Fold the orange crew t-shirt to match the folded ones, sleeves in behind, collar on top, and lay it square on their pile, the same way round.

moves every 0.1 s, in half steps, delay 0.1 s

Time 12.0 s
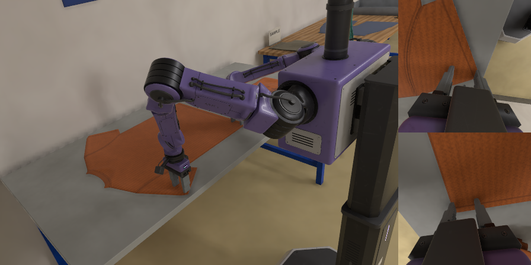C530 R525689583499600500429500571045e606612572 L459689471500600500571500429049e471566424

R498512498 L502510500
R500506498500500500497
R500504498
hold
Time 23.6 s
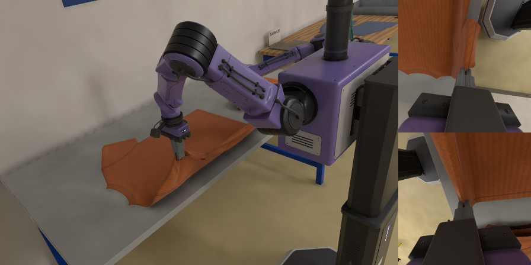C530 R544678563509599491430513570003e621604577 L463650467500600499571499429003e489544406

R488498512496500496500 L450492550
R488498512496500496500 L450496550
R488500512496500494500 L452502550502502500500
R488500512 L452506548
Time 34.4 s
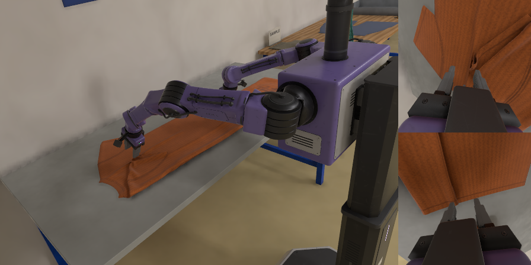C530 R512677595482596519432474568044e604606573 L405676526469589532563545437045e472590452

R500446498490500490500 L508446494
L504470496
L502490498498500498500
hold
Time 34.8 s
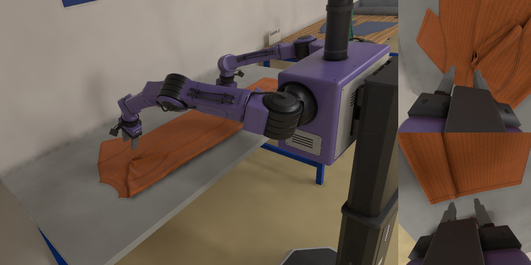C530 R512668595488598513431482570044e601602572 L406666525474592528565538434045e473585452

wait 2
L502500500
hold
L504500498 B501500500
L504500496 B503500500
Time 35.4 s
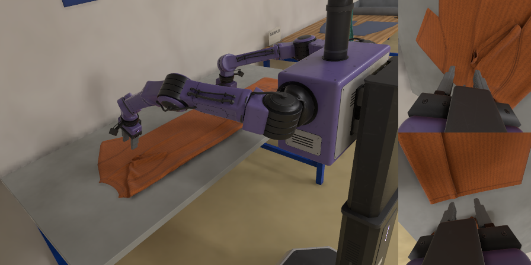C530 R512668595488598513431482570044e601602572 L406666525474593527565538434045e473585452

L504500494 B504500500
R500500502 L504500494 B504500500
L508500494 B504500500
L510498492 B505500500
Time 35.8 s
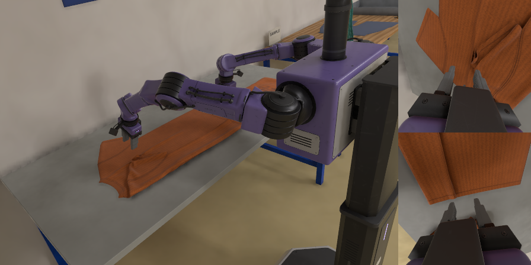C530 R511668596488598513431483570044e600602574 L405667525474593527565538434045e471583452

L512498490 B506500500
L510500488 B507500500
L512500488 B507500500
L513500486 B508500500
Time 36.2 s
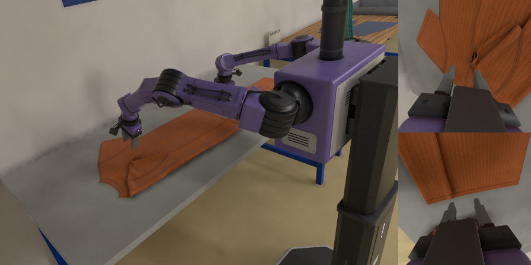C530 R510667598488598513431482570044e598602576 L405666525474592528565538435045e469581452

L515500483 B509500500
L515498483 B509500500
L515500483 B510500500
L517500481 B511500500
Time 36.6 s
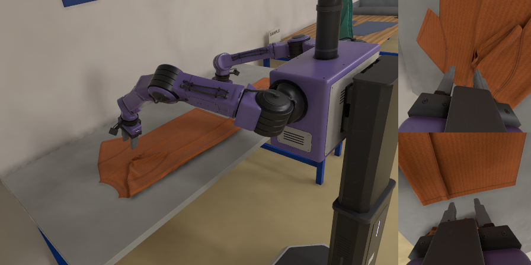C530 R507667600488598513431482570044e596602578 L405666525474592528565538435045e467578452

L519500479 B511500500
L521500479 B511500500
L521500477 B512500500
L523500477 B513500500
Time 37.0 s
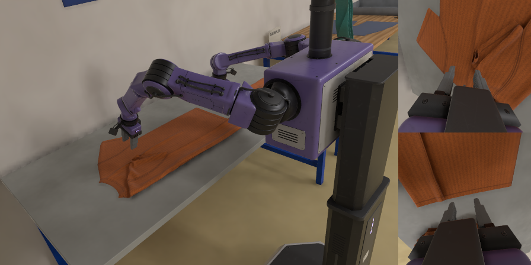C530 R504667604488598513431482570044e592602582 L405666525474592528565538435045e463573453

L521500475 B514500500
L523500475 B514500500
L525500473e501478478 B514500500
L527500473 B515500500
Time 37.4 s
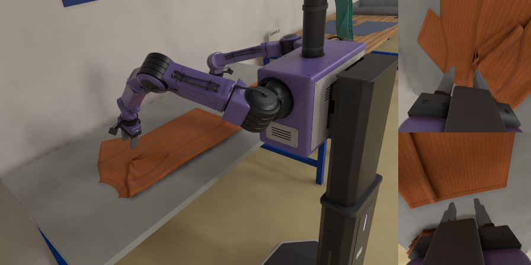C530 R500668608488598513431482570044e589602585 L405666526474592527565538435045e461569454

L527500471 B516500500
L527500473 B516500500
L527500473 B516500500
L529500471 B516500500
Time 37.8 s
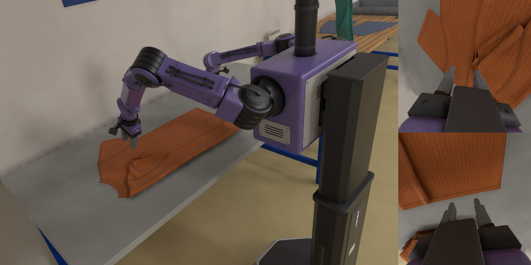C530 R496667612488598513431482570044e584602590 L405666526474592528565538435045e457565455

L529500469 B516500500
L529500469 B517500500
L529500469 B518500500
L529500469 B518500500
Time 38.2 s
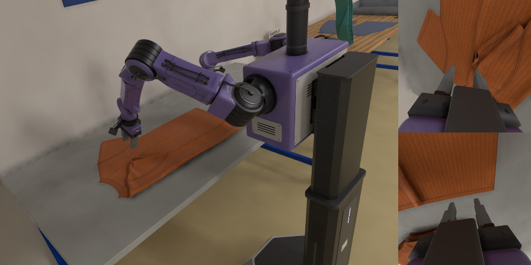C530 R491667618488598513431482570044e578602596 L405666526474592528565538435045e454559459

L529500471 B517500500
L531500469 B517500500
L533500467 B518500500
L533500467 B518500500
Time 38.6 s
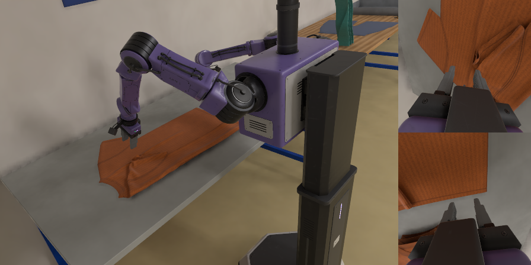C530 R486668623488598513431483570044e574602600 L405666526474592527565538435045e452556461

L531502467 B518500500
L531500467 B518500500
L531498467 B519500500
L531500467 B518500500
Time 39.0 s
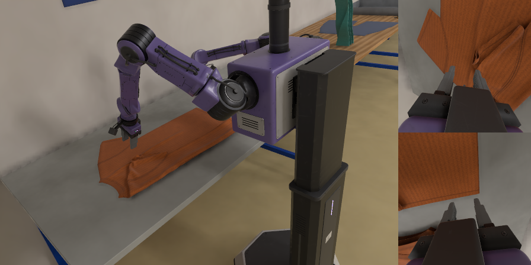C530 R480668629488598513431483570044e568602607 L405666526474592527565538435045e449550468

L531500469 B518500500
L531500469 B518500499
L531500469 B518500499
L531500467 B517500500
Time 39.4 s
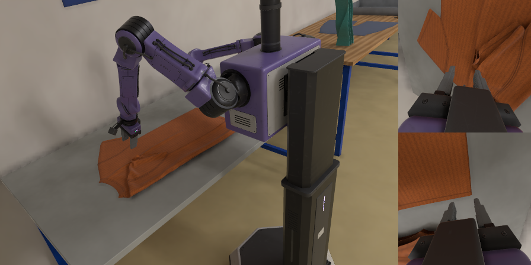C530 R475667634488598513431482570044e564602612 L405666526474592528565538435045e448547473

L531500467 B517500500
L531500467 B517500500
L529500469 B517500500
L529500471 B517500500
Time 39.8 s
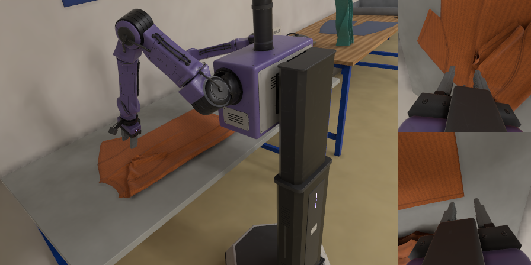C530 R471667639488598513431482570044e559602617 L405666526473592528565538435045e448543480

L527500471 B517500500
L527500471 B516500500
L527500471 B516500500
L527500471 B515500500
